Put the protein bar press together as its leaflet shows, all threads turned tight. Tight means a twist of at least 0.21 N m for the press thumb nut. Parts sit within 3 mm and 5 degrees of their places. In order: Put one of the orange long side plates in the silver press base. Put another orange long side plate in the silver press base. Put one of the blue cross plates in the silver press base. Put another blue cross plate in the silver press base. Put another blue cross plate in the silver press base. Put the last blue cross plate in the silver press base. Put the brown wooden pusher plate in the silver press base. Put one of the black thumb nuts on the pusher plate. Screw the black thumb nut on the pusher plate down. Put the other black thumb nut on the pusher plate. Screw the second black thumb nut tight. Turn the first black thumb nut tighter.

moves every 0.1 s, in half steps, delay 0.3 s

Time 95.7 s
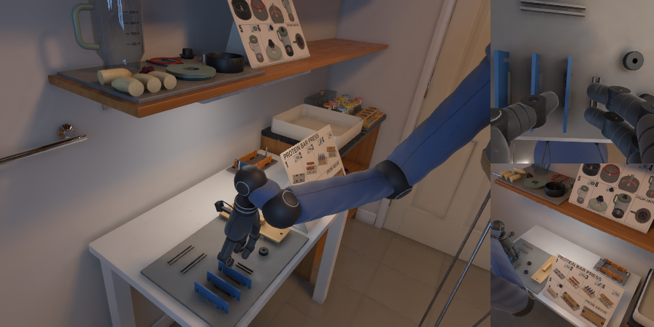C527 R503656418494599511557495582031t500473677i515526678m485525678e616608456

hold
hold
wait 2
R501498497
hold
hold
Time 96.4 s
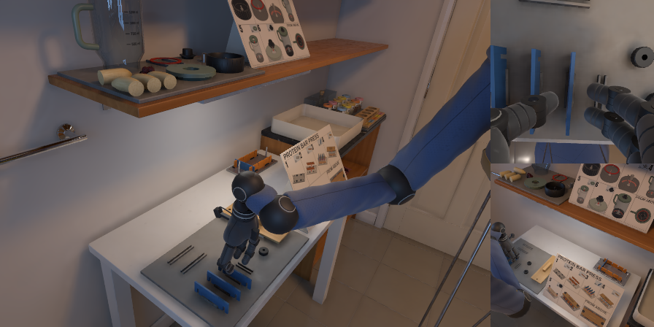C527 R503658418494599510557495582031t500473677i515526678m485525678e616609453

hold
R501512497t500506500i500495500m500494500
R501524497
R502530495t500506500i500495500m500494500
R499526498t500506500i500495500m500494500
R502522499t500506500i500495500m500494500
R501514497t500506500i500495500m500494500
R501506497t500506500i500495500m500494500
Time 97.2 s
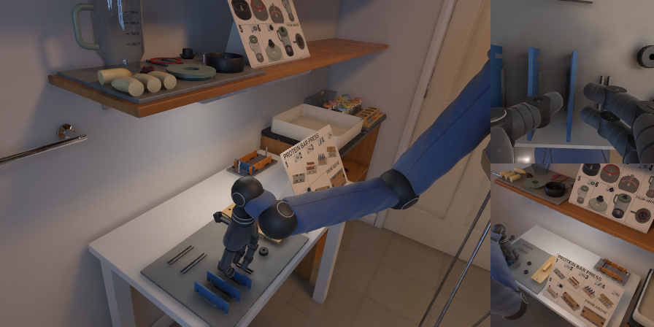C527 R503663418495599510557495582019t500479677i515521678m485520678e618611447

Rt500506500i500495500m500494500
Rt500506500i500495500m500494500
Rt500501500i500495500m500499500
Rt500502499i500499500m500497499
R501494497t500507497i500496498m500494497
